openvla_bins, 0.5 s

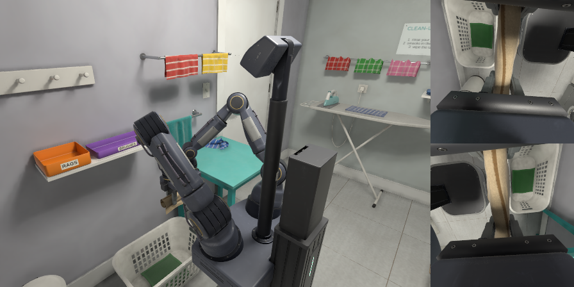R -123 238 1231, -1 92 40, -72 -28 64, 28. L -206 271 1154, -1 92 40, 71 29 -64, 30. Base. Camera 796, 1 -92 -40

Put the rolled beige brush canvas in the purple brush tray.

128 128 128 128 128 128 57 128 128 128 128 128 128 61 129 144 128
